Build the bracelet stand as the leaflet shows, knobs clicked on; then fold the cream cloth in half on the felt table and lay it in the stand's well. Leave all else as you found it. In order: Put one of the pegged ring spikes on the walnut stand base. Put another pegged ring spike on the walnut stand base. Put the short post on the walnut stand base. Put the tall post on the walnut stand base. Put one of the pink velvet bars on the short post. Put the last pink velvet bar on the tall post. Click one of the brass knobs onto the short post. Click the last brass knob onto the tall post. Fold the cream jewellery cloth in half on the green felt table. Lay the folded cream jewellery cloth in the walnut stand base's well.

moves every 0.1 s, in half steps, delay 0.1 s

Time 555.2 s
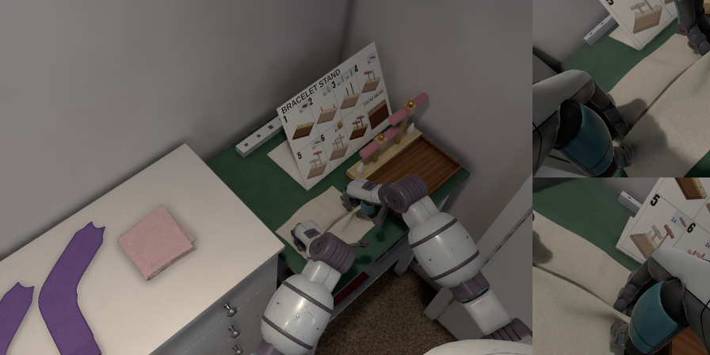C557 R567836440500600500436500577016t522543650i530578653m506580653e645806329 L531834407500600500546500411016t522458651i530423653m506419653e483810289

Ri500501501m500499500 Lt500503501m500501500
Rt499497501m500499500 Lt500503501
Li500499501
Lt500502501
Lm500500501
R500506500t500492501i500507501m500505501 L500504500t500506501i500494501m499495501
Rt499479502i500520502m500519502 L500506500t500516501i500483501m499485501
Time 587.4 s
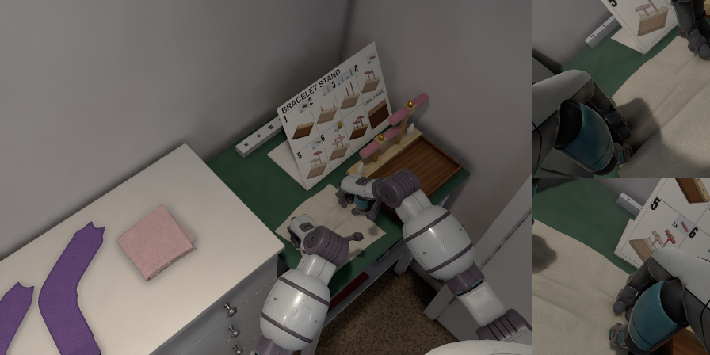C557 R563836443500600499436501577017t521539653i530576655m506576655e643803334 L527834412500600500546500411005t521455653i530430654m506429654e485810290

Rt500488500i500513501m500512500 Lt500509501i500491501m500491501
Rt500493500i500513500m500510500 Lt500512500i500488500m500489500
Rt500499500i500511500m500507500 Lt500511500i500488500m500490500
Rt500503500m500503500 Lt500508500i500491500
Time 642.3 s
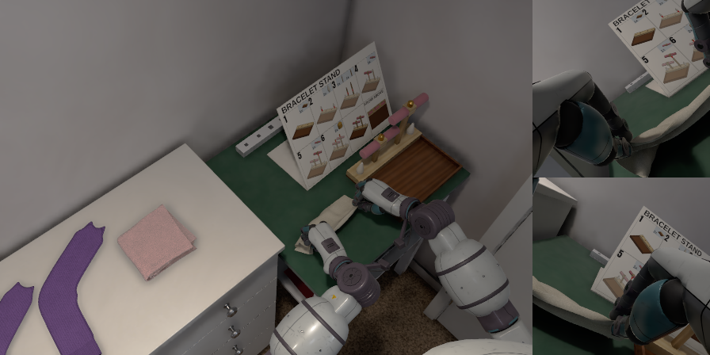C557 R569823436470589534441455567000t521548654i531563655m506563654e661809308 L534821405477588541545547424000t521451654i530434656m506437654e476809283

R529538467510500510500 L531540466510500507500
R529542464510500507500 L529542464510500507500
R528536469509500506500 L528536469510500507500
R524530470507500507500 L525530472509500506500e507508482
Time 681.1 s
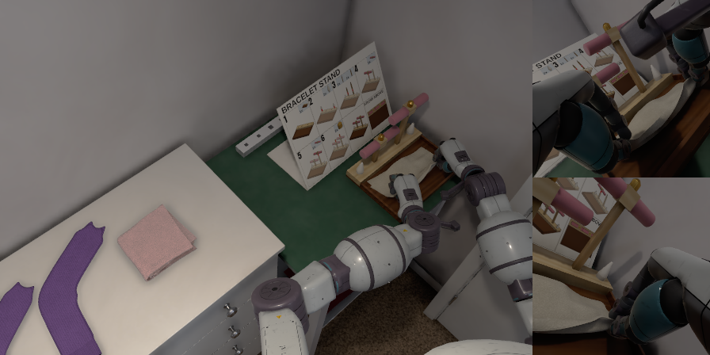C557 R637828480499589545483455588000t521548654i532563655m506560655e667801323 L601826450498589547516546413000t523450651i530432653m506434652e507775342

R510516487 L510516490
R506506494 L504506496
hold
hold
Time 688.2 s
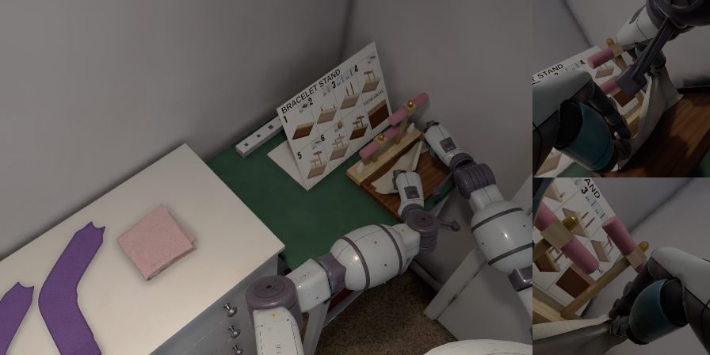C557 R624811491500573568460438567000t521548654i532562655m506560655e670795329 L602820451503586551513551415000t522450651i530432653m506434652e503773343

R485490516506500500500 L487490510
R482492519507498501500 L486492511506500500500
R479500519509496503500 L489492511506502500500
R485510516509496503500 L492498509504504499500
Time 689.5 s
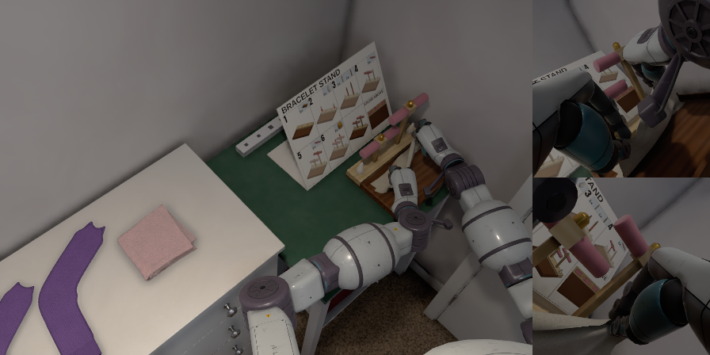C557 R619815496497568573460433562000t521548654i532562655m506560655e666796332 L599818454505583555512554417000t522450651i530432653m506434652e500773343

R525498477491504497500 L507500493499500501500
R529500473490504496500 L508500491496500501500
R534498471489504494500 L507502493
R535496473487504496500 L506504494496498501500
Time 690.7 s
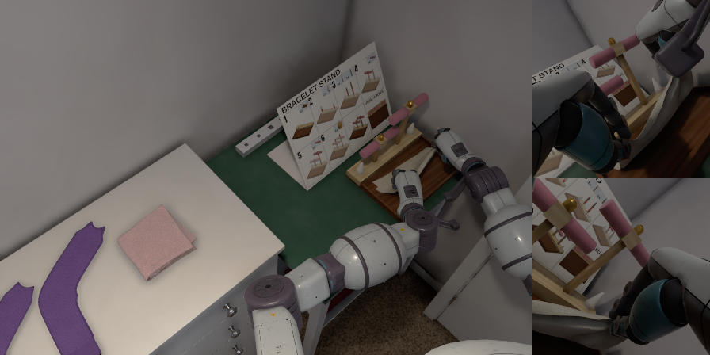C557 R632814485505578562459445573000t521548654i532562655m506560655e677794325 L601820451503586551513550414000t522450651i530432653m506434652e503773343

hold
L500500500
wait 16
L499498501
R497494503500502503500 L494490506501500501500
R494486509500504508500 L489478511504498501500
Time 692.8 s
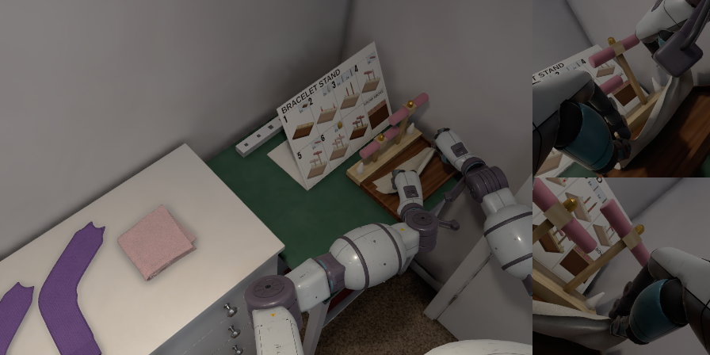C557 R632814485505578562459445573000t521548654i532562655m506560655e677794325 L601819451502586551513550414000t522450651i530432653m506434652e502773343

R490476513500506511500 L483468520507498501500
R489474517502508513500e459520510 L479462524509496503500
R485474519503510514500 L476458527509496503500
R482478521502510516500 L475456528510496504500e489478514
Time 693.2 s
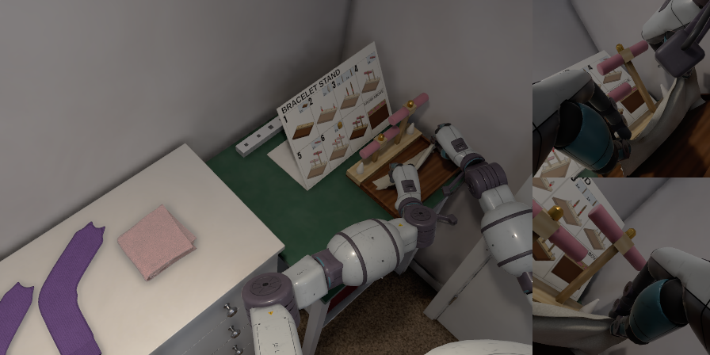C557 R630809488501578562467442574000t521548654i532562655m506560655e670797327 L597813455500584555514554417000t522450651i530432653m506434652e501771345

R478478528504508516500 L468460533510496504500e485476513
R473482533506506514500 L468466536511496503500e487480510
R472496531506504511500 L468478533510498504500
R476496530504502510500 L472480531510500504500
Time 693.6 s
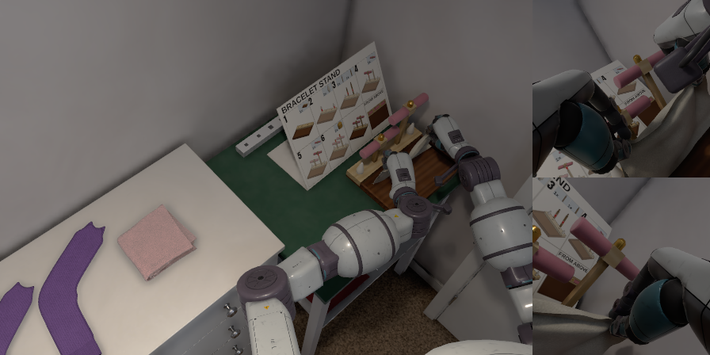C557 R625806493496577564477437574000t521548654i532562655m506560655e660799331 L591805462497580560515560422000t522450651i530432653m506434652e498767347

R482498524506502508500 L476486524509500503500
R486500517504502507500 L485492516
L492496509
L497496503503500500500
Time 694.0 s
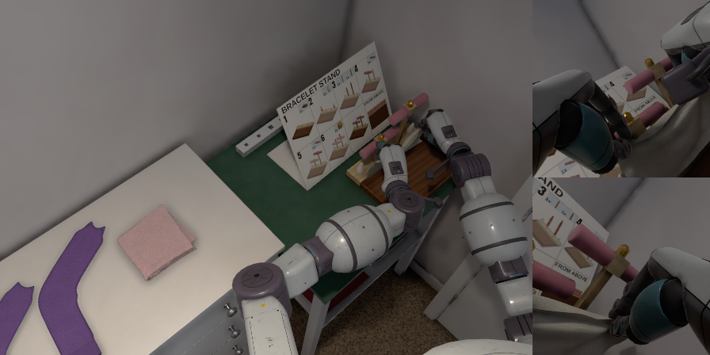C557 R621806498493575566482434573000t521548654i532562655m506560655e656800334 L587803467495577564514564424000t522450651i530432653m506434652e496766347

R500500500 L500500500
hold
hold
hold
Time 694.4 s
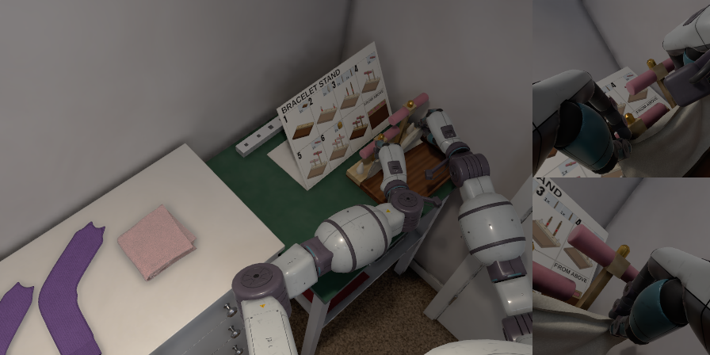C557 R621805498493575566482434573000t521548654i532562655m506560655e655800334 L587802467495576565514565425000t522450651i530432653m506434652e496766347

hold
hold
hold
hold
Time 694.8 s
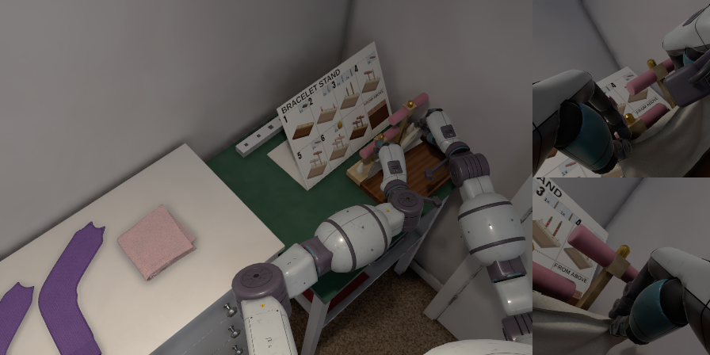C557 R621805498493575566482434573000t521548654i532562655m506560655e655800334 L586802467495576565514565425000t522450651i530432653m506434652e496766347

hold
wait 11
R527518467493500499500 L527520467493498499500e514508497
R555538436484502496500 L552542439486498497500e530522490
R569560422479504496500 L567564423482500499500e539534483
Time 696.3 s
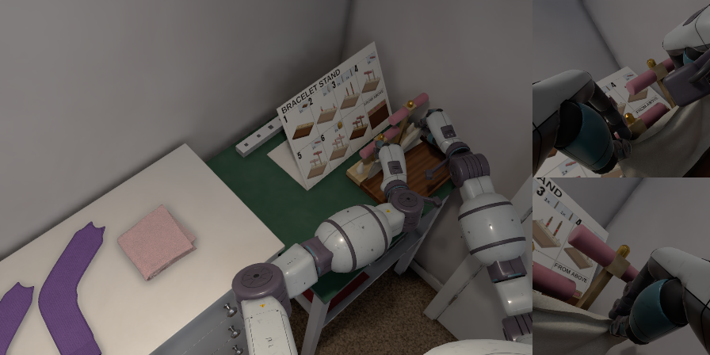C557 R624808494494577564481436575000t521548654i532562655m506560655e660800329 L589805463496578562515562423000t522450651i530432653m506434652e499768346

R560568433477504495500 L559572434482500499500e539534483
R543576453477504495500 L545578452480500497500e537530483
R529574467479504496500 L528580469480498497500e531526486
R517558480483504497500 L518562481483500497500
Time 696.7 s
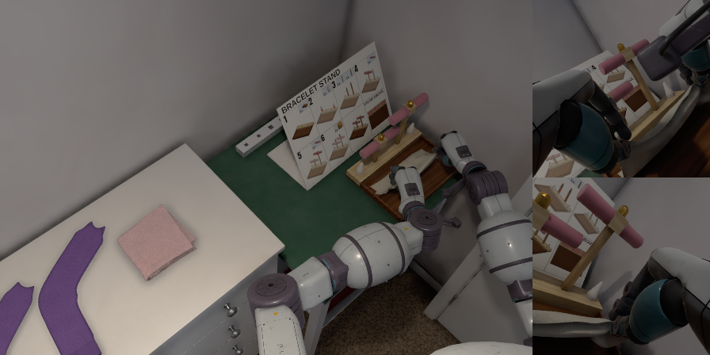C557 R635820482498584554481447583000t521548654i532562655m506560655e666801322 L600818451496584553515553417000t522450651i530432653m506434652e505773343

R514544486486504497500 L511548486487500499500
R508526491490502499500 L508530489491500497500
R506516494 L507518493494500497500
R503508497497500500500 L501508499
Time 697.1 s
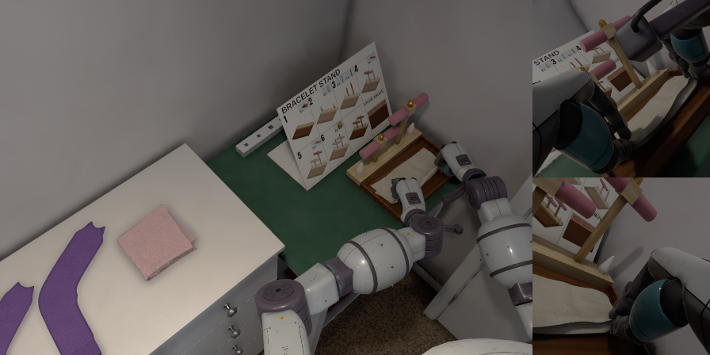C557 R638830479500589545482456588000t521548654i532562655m506560655e667802321 L603829448498589545517545412000t522450651i530432653m506434652e509776341

R500504500499500499500
L500502500
hold
R500498500
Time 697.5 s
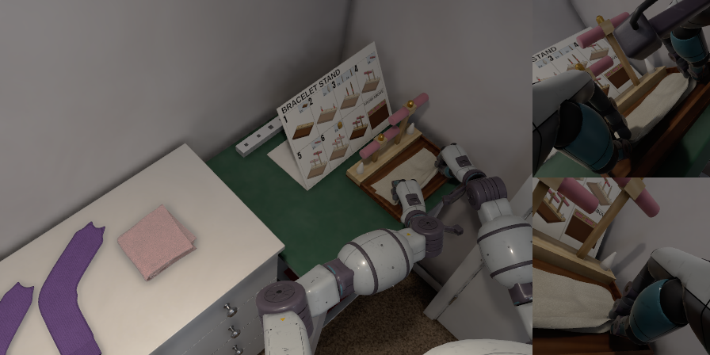C557 R638831478501590544482457588000t521548654i532562655m506560655e667802321 L603830448498590544517544412000t522450651i530432653m506434652e509777341

hold
R500498500 L499498501
R494488506503498497500 L494490506
R489476511507494496500 L489478511503500500500
R483462520510492493500 L483464520504500501500e483482511
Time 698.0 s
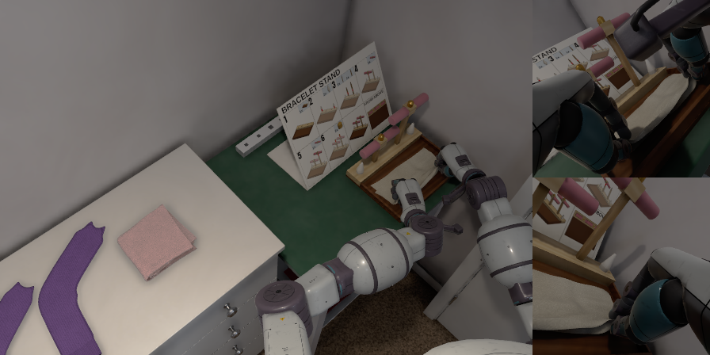C557 R637828479501589546480455587000t521548654i532562655m506560655e667801321 L602827449498589545517544412000t522450651i530432653m506434652e508776342

R480456523511490491500 L479458524507500501500e480478514
R475450526514488491500 L479454527510500501500e479478513
R475450526517488491500 L479458524510500501500
R473452527518486493500 L479458524511500503500
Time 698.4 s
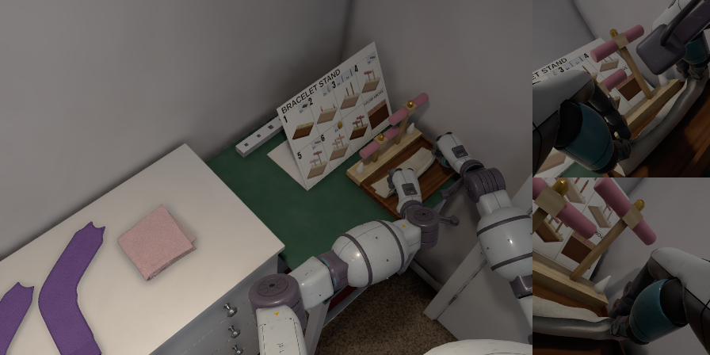C557 R633820484503585553472450582000t521548654i532562655m506560655e669799324 L598820453498587549516549414000t522450651i530432653m506434652e505773344

R473452530520486494500 L478460526511498503500
R472454531521486496500 L476464527511496503500
R469458531521488498500 L478466528513496501500
R471466530518490498500 L479470527511496503500e496484510
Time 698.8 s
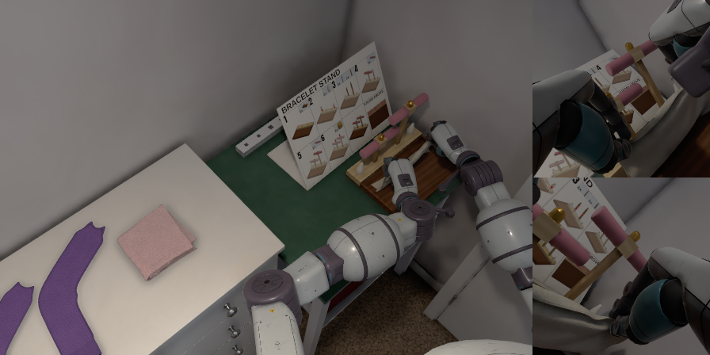C557 R627809491500575566462439570000t521548654i532562655m506560655e671794330 L593811460495582557517557419000t522450651i530432653m506434652e502770345

R472472531517494500500 L480476523510496501500e497484509
R476482524513496501500 L485480519507496501500e499488507
R480492517510498501500 L487490513504496501500
R490496510
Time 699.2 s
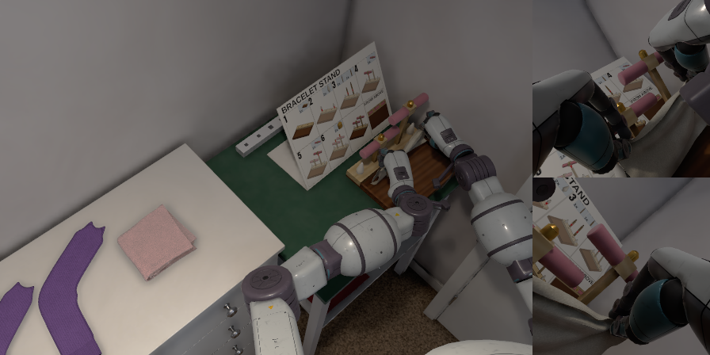C557 R622805497498569572460433563000t521548654i532562655m506560655e669793334 L590807464492579560519561423000t522450651i530432653m506434652e502768347

hold
hold
hold
hold
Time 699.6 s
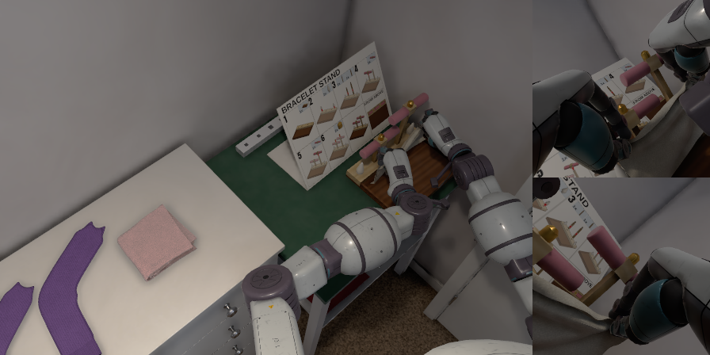C557 R621804497498568573460432562000t521548654i532562655m506560655e668793334 L589806464492579561519561423000t522450651i530432653m506434652e502768347

hold
hold
hold
hold
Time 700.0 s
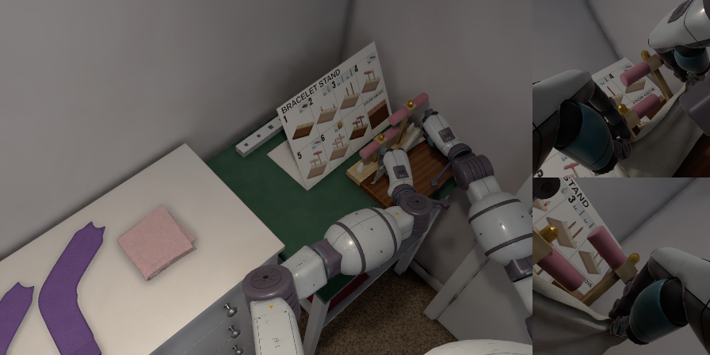C557 R621804497498568573460432562000t521548654i532562655m506560655e668793334 L589806464492579561519561423000t522450651i530432653m506434652e502768347

hold
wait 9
R500502500 L506504494500504500500
R497504500500498500500 L511510486499506499500
R494508497 L517516477496510496500
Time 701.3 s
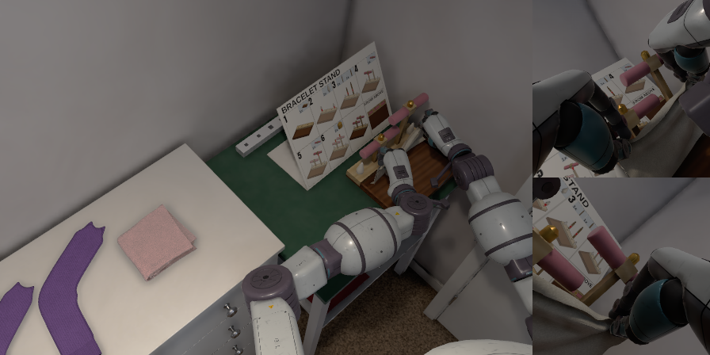C557 R621805497498568573460432562000t521548654i532562655m506560655e668793334 L590807463493579561517561423000t522450651i530432653m506434652e501768346

R494508497 L521520476494512494500
R491510494 L522526474494514494500
R490508496 L522530474494514492500e486510492
R490510493 L521532476494514492500
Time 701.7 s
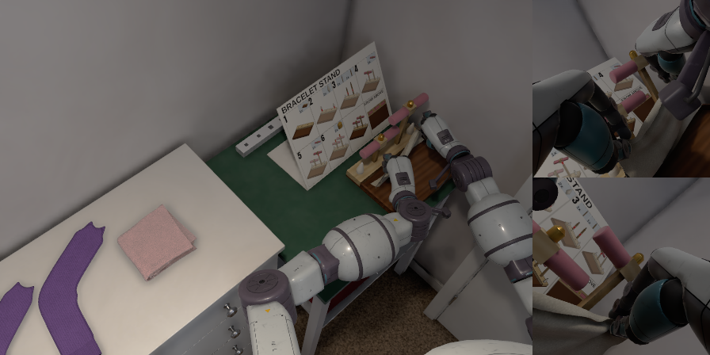C557 R620806496497568573459432562000t521548654i532562655m506560655e668794334 L595811458500581558513558419000t522450651i530432653m506434652e499771344

R490512493 L520532480494514492500
R490520493 L517536483493518493500
R494526494 L511538486494518492500
R499528496499500499500 L507534490494514492500e483504494
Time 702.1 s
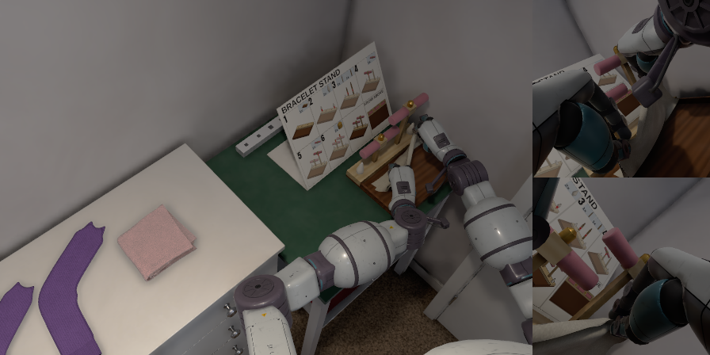C557 R618809495497568573459432562000t521548654i532562655m506560655e666796332 L599817454509583555508554416000t522450651i530432653m506434652e497772343

R501530496 L506530491494508494500
R504526496499500499500 L503518497496504499500
R504522496 L503514497
R503510497 L501506499499502499500
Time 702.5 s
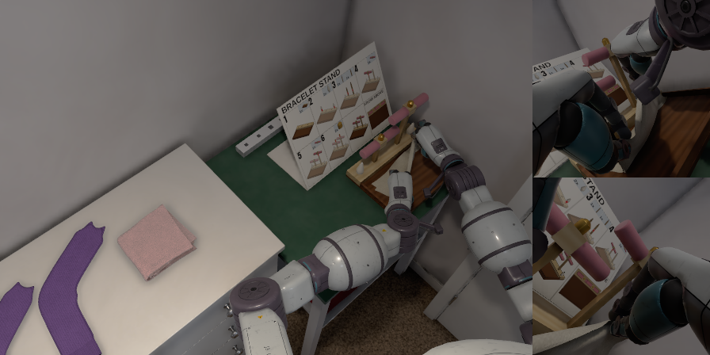C557 R618815494498569572459433562000t521548654i532562655m506560655e666797331 L600824453516585551504551414000t522450651i530432653m506434652e495774342

R501502499
hold
hold
hold
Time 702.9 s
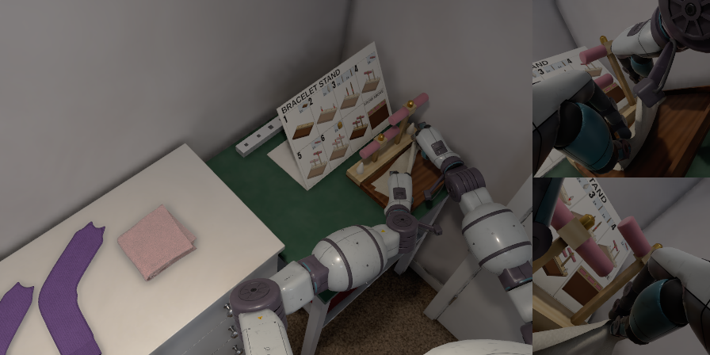C557 R618816494498569572459433562000t521548654i532562655m506560655e666797331 L601824452517585550504551414000t522450651i530432653m506434652e495774341

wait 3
R507504496496502499500 L501502499499498501500
R517510489493504499500 L504506496497496503500
R525516480491506497500 L507510493497496503500
R532522476490508496500 L507512490497496503500
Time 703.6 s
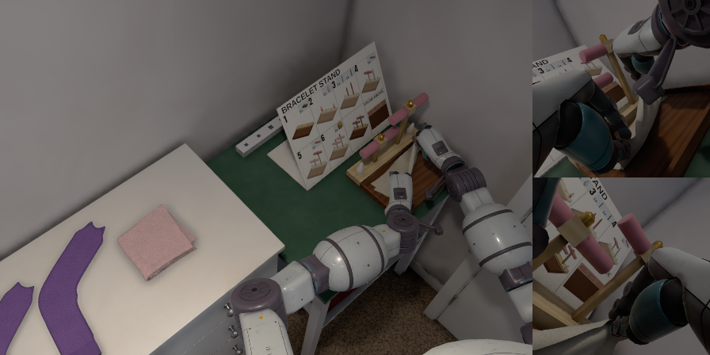C557 R620817493499571571459435564000t521548654i532562655m506560655e666797330 L601825452516585550505550413000t522450651i530432653m506434652e496774341

R535522476487508496500 L506510491497494503500
R535524476486508497500 L506506491494494503500
R537524477486508497500 L506506494494494503500
R532528476484508499500 L506506494496494504500
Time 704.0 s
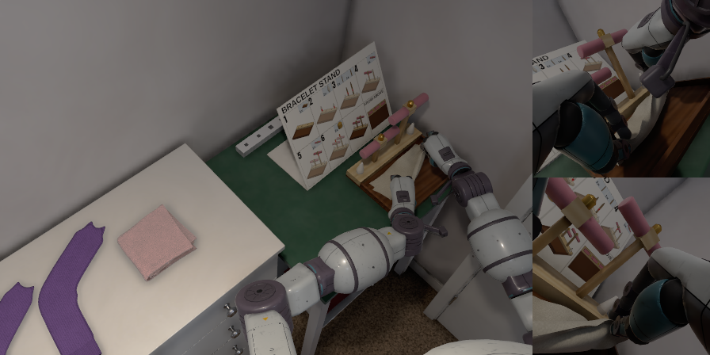C557 R628822487505577564462443572000t521548654i532562655m506560655e667800325 L602827450512587548507547412000t522450651i530432653m506434652e499775341

R532526476484508502500 L506510494496494504500
R532524476484508502500 L507508493496492504500
R531524477484506502500 L507508493
R528524480487506502500 L504508493497494503500
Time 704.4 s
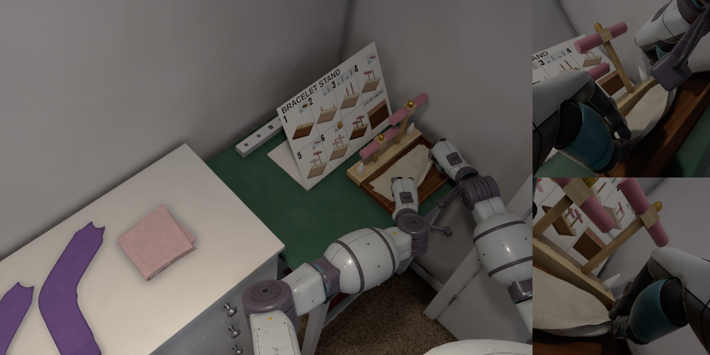C557 R634827482507583556465449579000t521548654i532562655m506560655e669800322 L603828449508588546510545411000t522450651i530432653m506434652e502775341

R523518486490506501500 L501508496
R514512489493504501500 L503504497499496501500
R506504494496502501500 Le504494504
R503502497497502500500
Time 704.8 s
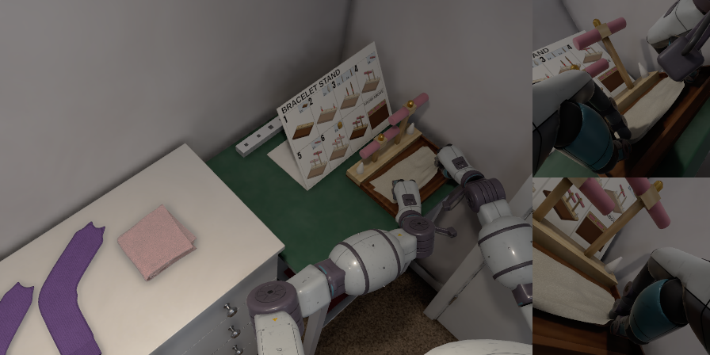C557 R639831479508587549469455584000t521548654i532562655m506560655e671800320 L603830448506589545512544411000t522450651i530432653m506434652e504776341

hold
hold
hold
hold
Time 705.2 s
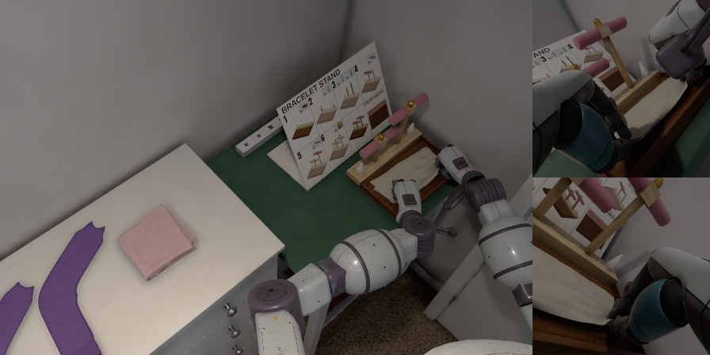C557 R639831478509587548469456584000t521548654i532562655m506560655e670800320 L603830448505589545512544411000t522450651i530432653m506434652e504775342

hold
Rt502521493m501495497
Rt501513495i498495498m500501498 Lt500497499i499504499m500497501
Rt501499498i498508500m500512500 Lt499507501i499495500m499490502
Rt500489499i499516500m500517500 Lt499513502i500489501m499486502
Rt501487499i499518499m500518500 Lt499515502i500487501
Rm500510500 Lt500509501i500492501
